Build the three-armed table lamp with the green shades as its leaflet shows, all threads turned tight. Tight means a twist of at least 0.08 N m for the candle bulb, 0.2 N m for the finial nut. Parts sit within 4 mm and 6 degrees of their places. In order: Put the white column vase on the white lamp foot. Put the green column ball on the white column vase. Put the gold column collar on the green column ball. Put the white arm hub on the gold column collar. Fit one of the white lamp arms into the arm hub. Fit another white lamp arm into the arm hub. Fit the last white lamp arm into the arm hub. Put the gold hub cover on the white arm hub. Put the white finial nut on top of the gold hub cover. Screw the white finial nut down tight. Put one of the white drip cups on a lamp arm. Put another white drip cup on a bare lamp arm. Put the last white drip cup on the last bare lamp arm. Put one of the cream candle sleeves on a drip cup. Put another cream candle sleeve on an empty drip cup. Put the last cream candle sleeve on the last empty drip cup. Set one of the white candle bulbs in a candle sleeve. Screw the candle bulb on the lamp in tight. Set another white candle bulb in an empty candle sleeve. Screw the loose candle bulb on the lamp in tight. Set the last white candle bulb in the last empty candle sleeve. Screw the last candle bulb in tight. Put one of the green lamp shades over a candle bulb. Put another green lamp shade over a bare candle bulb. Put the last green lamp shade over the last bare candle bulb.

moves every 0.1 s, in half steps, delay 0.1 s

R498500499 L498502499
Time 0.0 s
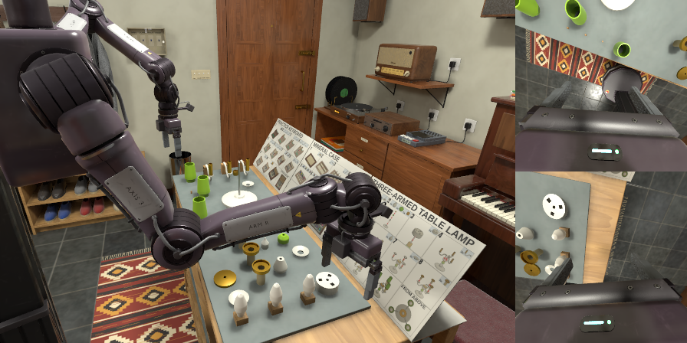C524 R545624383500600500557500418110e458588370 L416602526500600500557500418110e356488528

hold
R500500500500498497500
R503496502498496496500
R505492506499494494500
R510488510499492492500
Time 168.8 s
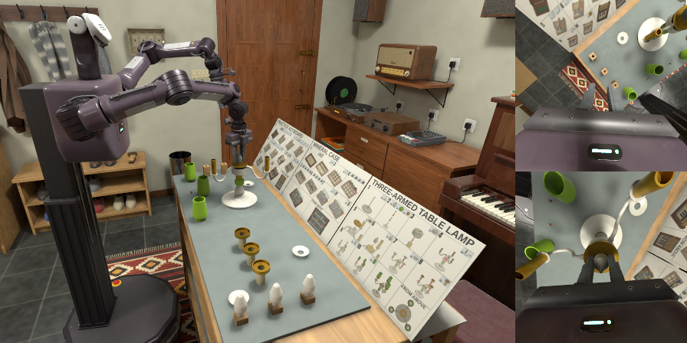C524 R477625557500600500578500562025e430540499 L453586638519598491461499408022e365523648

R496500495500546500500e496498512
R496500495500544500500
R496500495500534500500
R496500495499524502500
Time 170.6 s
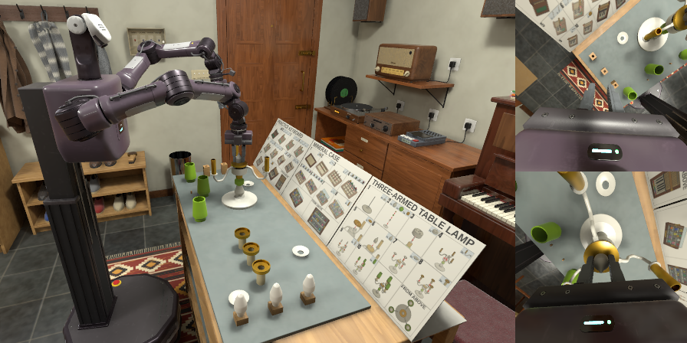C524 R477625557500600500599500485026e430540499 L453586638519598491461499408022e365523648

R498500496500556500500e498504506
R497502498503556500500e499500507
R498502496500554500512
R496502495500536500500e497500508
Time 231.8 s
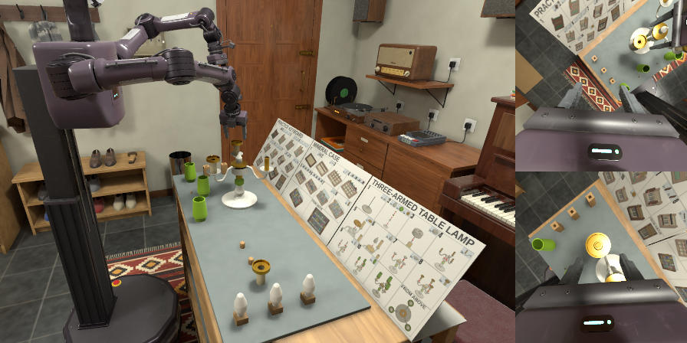C524 R473604575507594533598501478068e436521486 L454556638519598492460500408070e366495649

R504474394496516502500e502478416
R504476394496516502500e497482416
R504478394497518500500e490478419
R505480392496518502500
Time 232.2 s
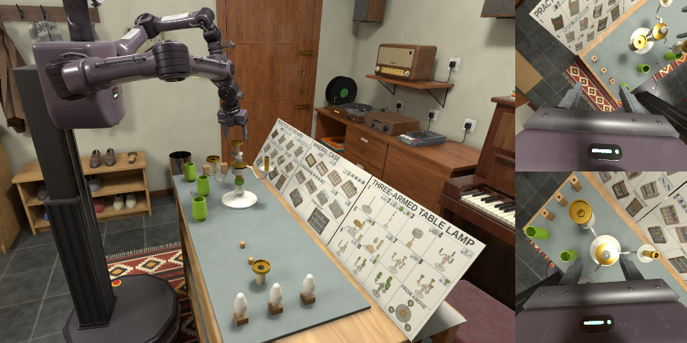C524 R475598552511595530594500465068e435516465 L454556638519598492460500408070e366495649

R505480392496516502500
R505480392496516502500
R506482391496518502500
R506482391496518502500e471488437
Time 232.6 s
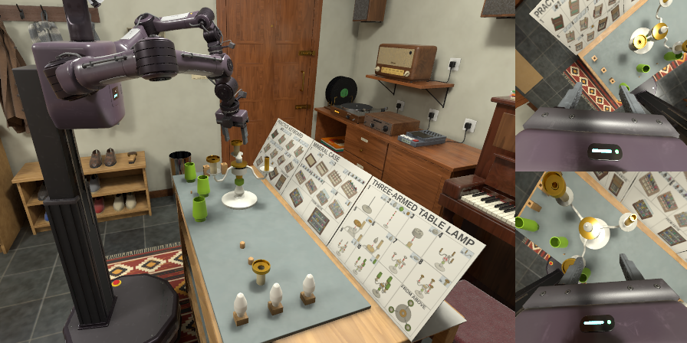C524 R477594529513596526588500453068e430515447 L454556638519598492460500408070e366495649

R505482392496518502500e467486439
R505484392496518502500e464490442
R504486391496516502500
R505484392498516503500
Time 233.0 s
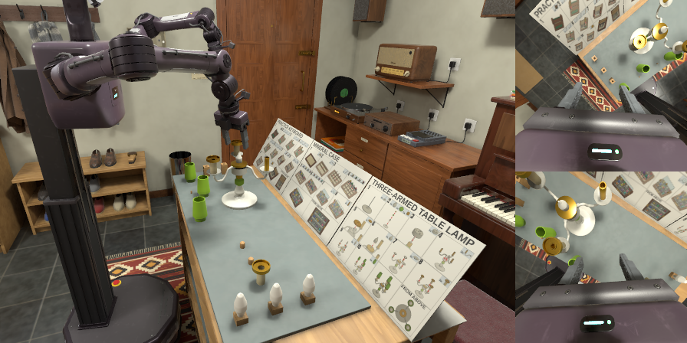C524 R478590505515596521581500442068e421513432 L454556638519598492461500408070e366495649

R505484392498518503500
R506486391496518502500
R505490392495518504500e466498466
R505490392496518502500e465486473
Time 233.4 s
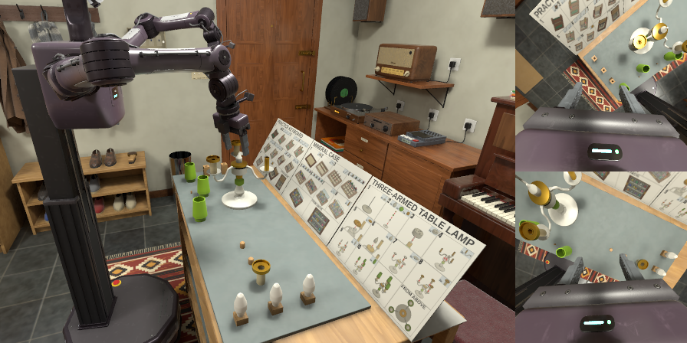C524 R480586481516597517573500431068e412514422 L454555638519598492460500408070e366495649

R503492401496516502500e468490475
R502494413496512502500e478496483
R502504433499508502500
R503508457
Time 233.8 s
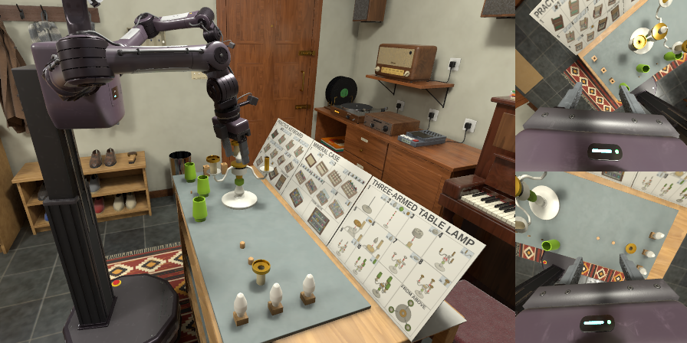C524 R481585462516598514566500425068e405514416 L454555638519598492460500408070e366495649

R500508480
R498502496
R497500500
hold
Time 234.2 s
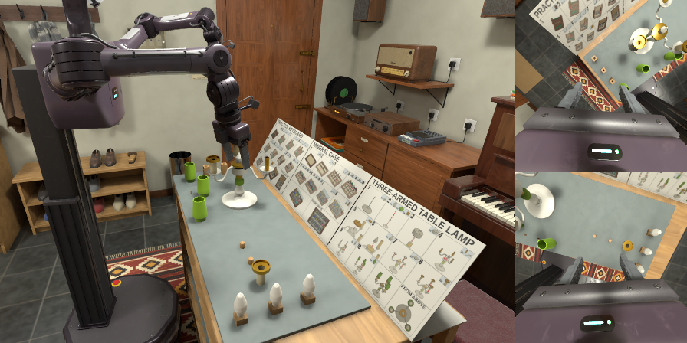C524 R482586459516598514565500424068e405514415 L454556638519598492460500408070e366495649

hold
hold
R496502502
R498502503
hold
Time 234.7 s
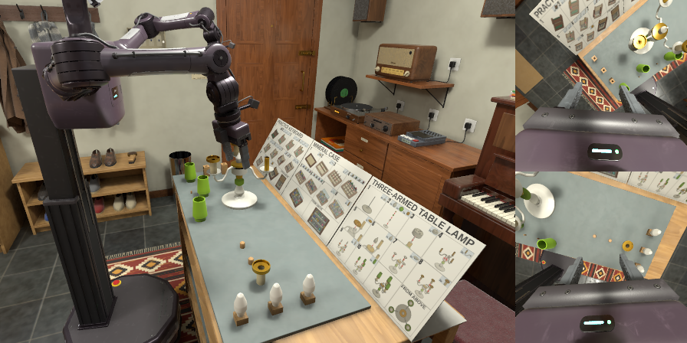C524 R482586460516598514565500424068e405514416 L454555638519598492461500408070e366495649

hold
hold
B500499500
B501494500
B503487500
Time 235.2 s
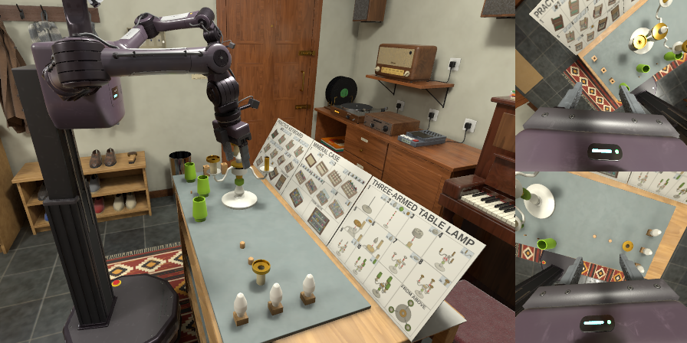C524 R482586459516598514565500424068e405514415 L454556637519598492460500408070e367495648

B504481500
B505475500
R499504492500500500500 B507469500
B508463501
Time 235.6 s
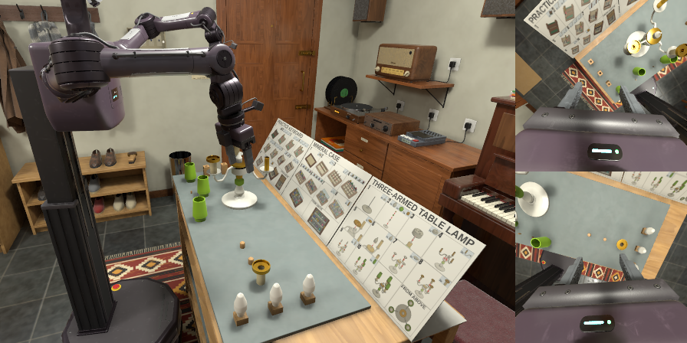C524 R486586449516598514565500424068e409514404 L458556627519598492461500408070e371495638

B509458501
B510454501
B510450501
B511446501
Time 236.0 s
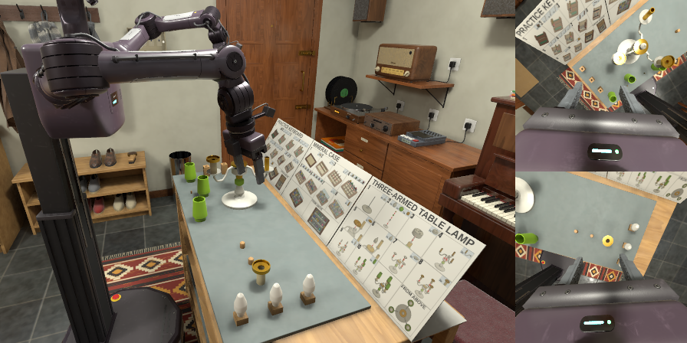C524 R493586430516598514566500425068e417514385 L465556608519598492461500408070e377495619

B512442500
B513440500
B513439501
B513438501
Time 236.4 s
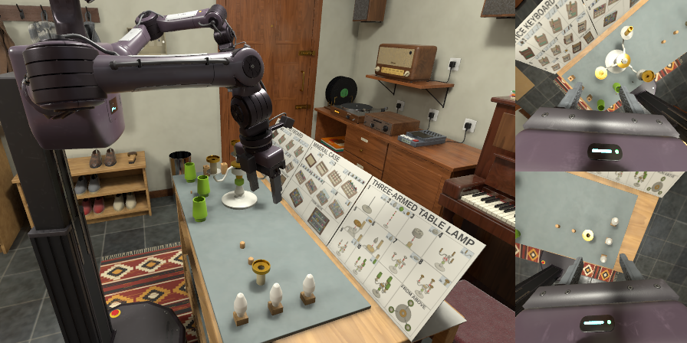C524 R503586405516598514566500425068e427514360 L475555583519598492461500408070e387495594

B513437501
B513438501
B513439501
B513440501
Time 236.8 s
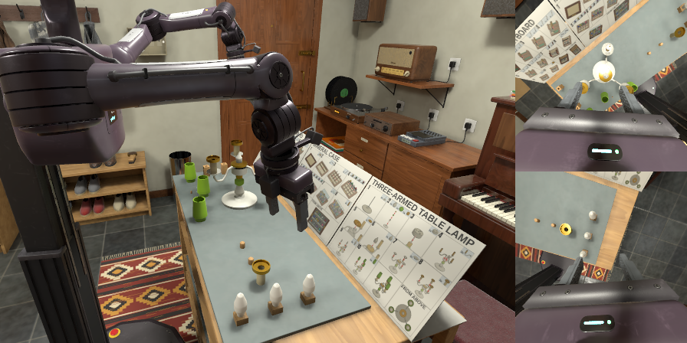C524 R514586379516598514566500425068e437514334 L484555556519598492461500408070e397495567

B512443501
B511446500
B510449500
B510453501
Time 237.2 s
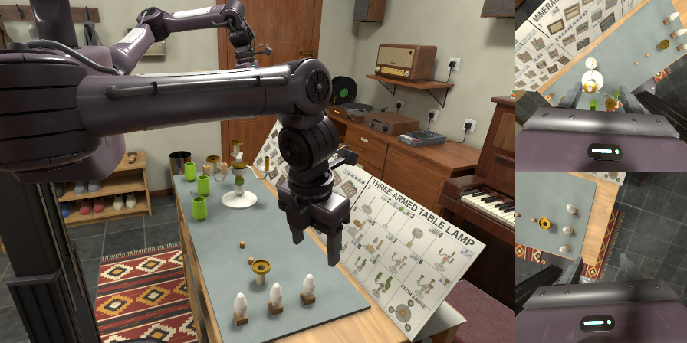C524 R523586355516598514566500425068e446514311 L493555533519598492461500408070e405495544

B509458501
B508463500
B507468500
R496500505 B505474501
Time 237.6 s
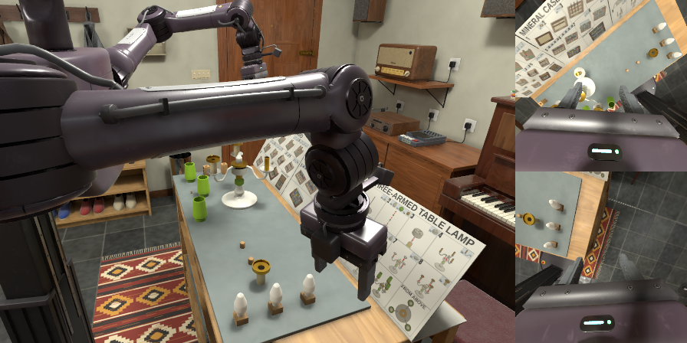C524 R529586339516598514566500425068e453514295 L500555517519598492462500408070e412495528

B504480501
B503486500
B502493500
hold
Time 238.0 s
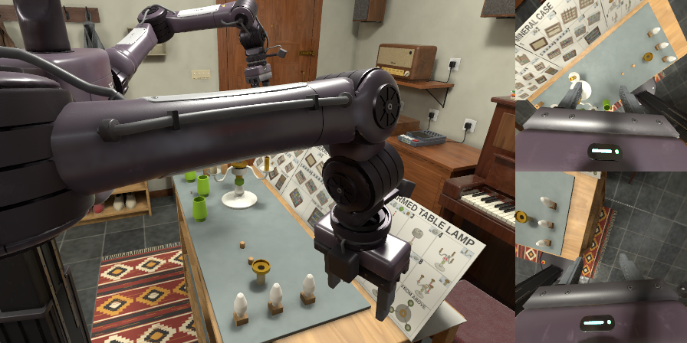C524 R532586333516598514566500425068e456514289 L502555511519598492462500408070e414495522

hold
hold
hold
hold
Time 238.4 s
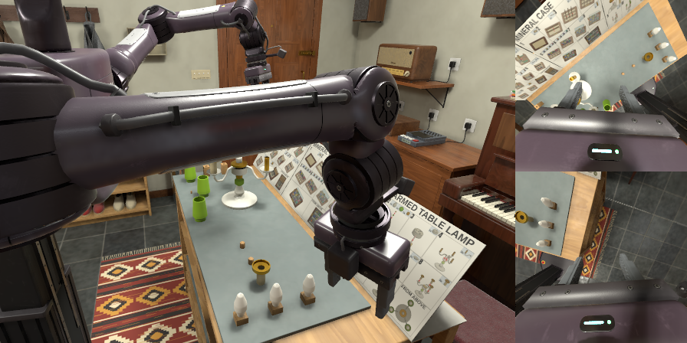C524 R532586335516598514567500425068e456514289 L501556512520598492462500408070e414495522

hold
L496504479500500500506
L492512461
L491528443502500501500
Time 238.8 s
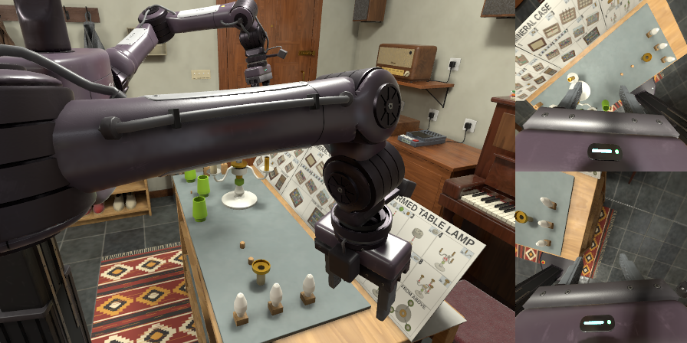C524 R532586334516598514566500425068e456514289 L501557507519598492462500408072e414496522

L493542428502502504500
L494552419501502506500
L496558418501502506500e536496483
L496562418502502504500
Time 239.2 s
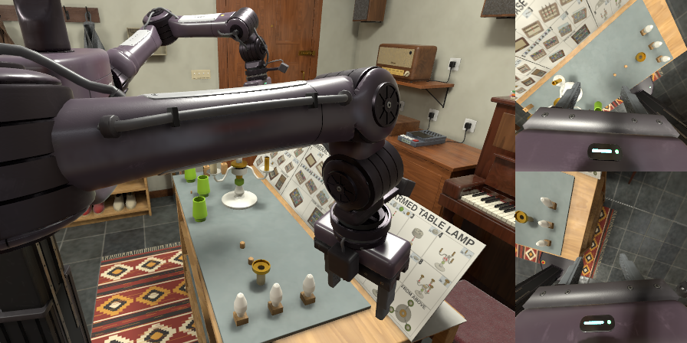C524 R532586334516598514566500425068e456514289 L501567490516599493461500408076e420496520

L494564419502502504500
L495564422502500504500
L493568424502500504500
L495570425501502506500e557506466
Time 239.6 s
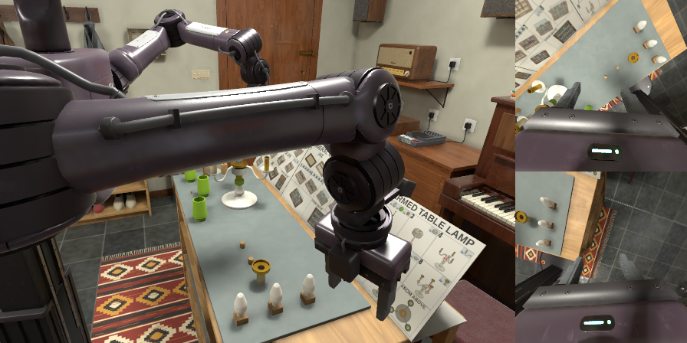C524 R532586334516598514566500425068e456514289 L500582473512599496460501408076e430498516

L495572428501502506500
L496574431502502504500
L494576432502502504500
L495576435502502504500
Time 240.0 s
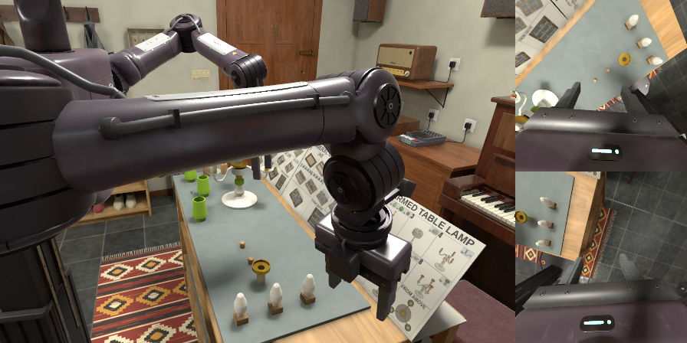C524 R532586334516598514566500425068e456514289 L500598457507600497459501409076e444502507

L495580438502502504500e558532449
L496584444502502504500e555536446
L496586446501502506500e550542445
L497588449e546550444
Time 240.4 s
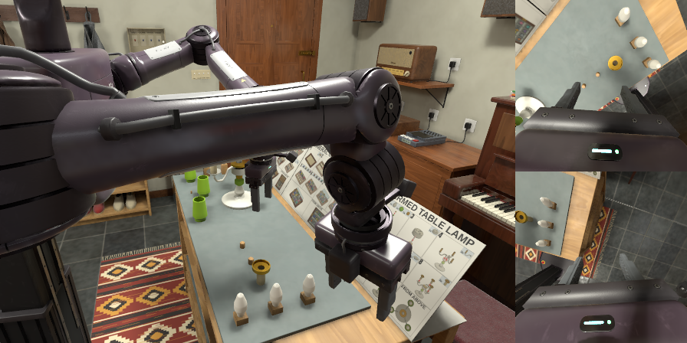C524 R532586334516598514566500425068e456514289 L500616443503600499457500409076e456511495

L494590455502500504500e540554445
L495592464502502504500e535558446
L496594466500502503500e527558452
L497588478
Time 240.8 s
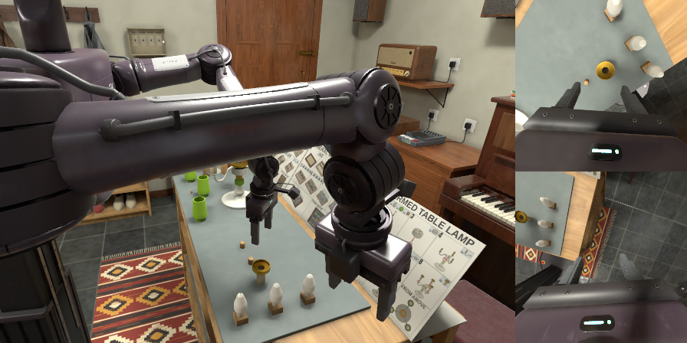C524 R532586334516598514566500425068e456515289 L499637434500600500457500410076e464524483

L497580488
L498562493
L497542498
L497522500
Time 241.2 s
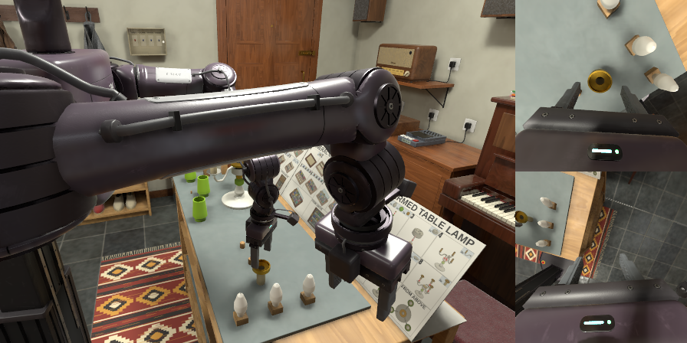C524 R532586334516598514566500425068e456515289 L499651432500600500457500410076e466534479

hold
hold
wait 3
L499500504
L498500506
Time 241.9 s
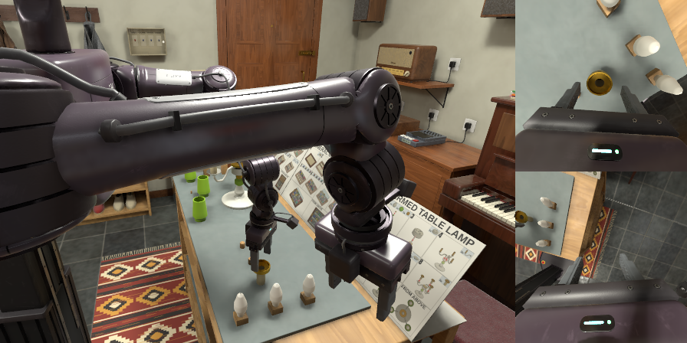C524 R532586334516598514566500425068e456515289 L499651432500600500457500410076e466535479

hold
hold
hold
L499520502
L498538503e501538493
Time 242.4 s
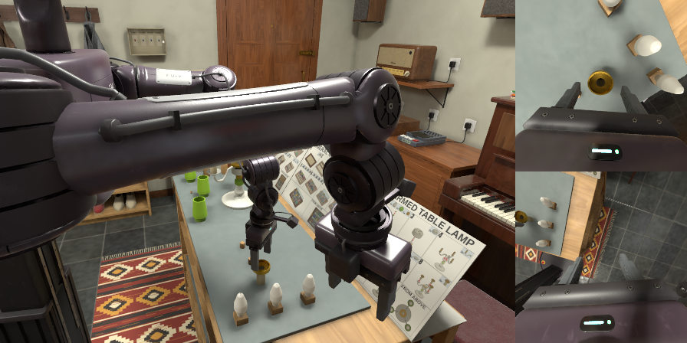C524 R532586334516598514566500425068e456515289 L500652432500600500457500410076e466536479

L496542502
L498534503
L499520502501500498500
hold
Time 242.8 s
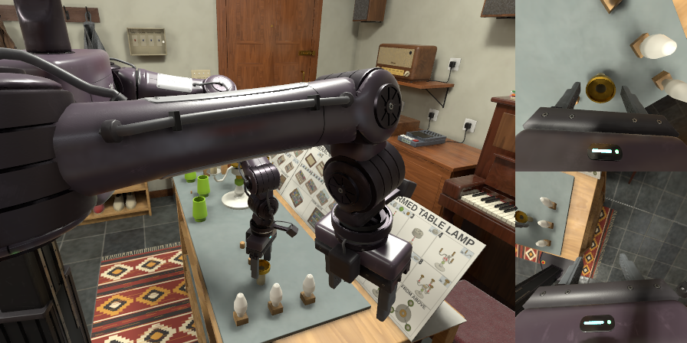C524 R532586334516598514566500425068e456515289 L499660432500600500457500410076e465542477

hold
L496500502500500500460
L498500503500500500460
L499502502500500500460
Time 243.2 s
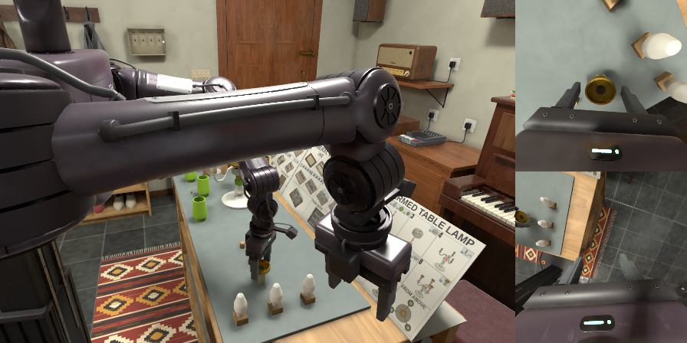C524 R532586334516598514566500425068e456515289 L499660432500600501457501410075e465542477

L499502502
L496502502500500500460
L496500502500500500490
L497498500500500500490
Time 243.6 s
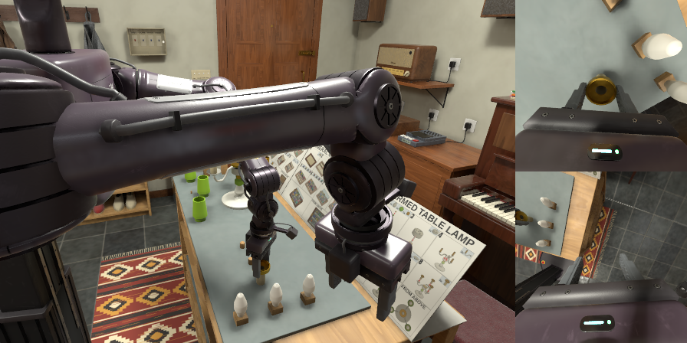C524 R532586334516598514566500425068e456515289 L499660432500600501457501410054e465542477

L499482502500500500490
L499466504
L500456520
L499454540
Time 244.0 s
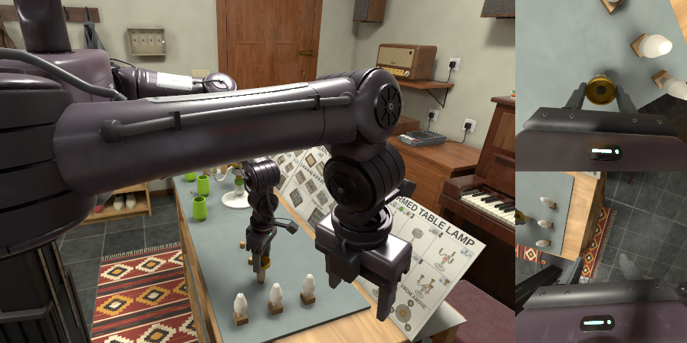C524 R532586334516598514566500425068e456515289 L500653434500600501457501410054e465538481

L501452564e485454549
L503450581e480450558
L502448588e472452562
L503448591e467458558
